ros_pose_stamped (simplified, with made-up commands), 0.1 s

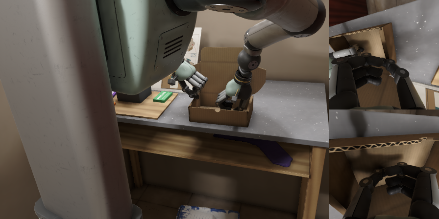R 597 -2 15, 4 29 -95, -28 92 27, 0, tips 0 5 142, 23 11 109, 0 11 108, -23 11 108. L 562 130 79, 20 -35 -92, 7 94 -34, 0, tips 0 -3 144, 23 -11 108, 0 -11 109, -23 -11 108. Base. Camera -403 -446 594, 71 54 -45, 56 -82 -9
right_pose: {position: {x: 0.5967, y: -0.0021, z: 0.0153}, orientation: {x: -0.138, y: 0.979, z: 0.145, w: 0.039}}
right_gripper: {position: 0.0000}
right_thumb: {thumb_x: 0.0000, thumb_y: 0.0047, thumb_z: 0.1423}
right_index: {index_x: 0.0230, index_y: 0.0108, index_z: 0.1086}
right_middle: {middle_x: 0.0000, middle_y: 0.0107, middle_z: 0.1085}
right_ring: {ring_x: -0.0230, ring_y: 0.0113, ring_z: 0.1084}
left_pose: {position: {x: 0.5622, y: 0.1297, z: 0.0792}, orientation: {x: 0.018, y: 0.979, z: -0.176, w: 0.103}}
left_gripper: {position: 0.0000}
left_thumb: {thumb_x: 0.0000, thumb_y: -0.0031, thumb_z: 0.1437}
left_index: {index_x: 0.0230, index_y: -0.0107, index_z: 0.1080}
left_middle: {middle_x: 0.0000, middle_y: -0.0109, middle_z: 0.1087}
left_ring: {ring_x: -0.0230, ring_y: -0.0113, ring_z: 0.1084}
base: {forward: 0.0000, left: 0.0000, turn_left: 0.000}

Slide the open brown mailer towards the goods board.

right_pose: {position: {x: 0.6115, y: 0.0193, z: 0.0113}, orientation: {x: -0.129, y: 0.980, z: 0.144, w: 0.040}}
right_gripper: {position: 0.0006}
right_thumb: {thumb_x: 0.0000, thumb_y: -0.0083, thumb_z: 0.1493}
right_middle: {middle_x: 0.0000, middle_y: 0.0106, middle_z: 0.1086}
right_ring: {ring_x: -0.0230, ring_y: 0.0109, ring_z: 0.1087}
left_pose: {position: {x: 0.5795, y: 0.1542, z: 0.0763}, orientation: {x: 0.026, y: 0.979, z: -0.177, w: 0.101}}
left_thumb: {thumb_x: 0.0000, thumb_y: 0.0055, thumb_z: 0.1475}
left_index: {index_x: 0.0230, index_y: -0.0105, index_z: 0.1083}
left_middle: {middle_x: 0.0000, middle_y: -0.0118, middle_z: 0.1086}
left_ring: {ring_x: -0.0230, ring_y: -0.0107, ring_z: 0.1087}
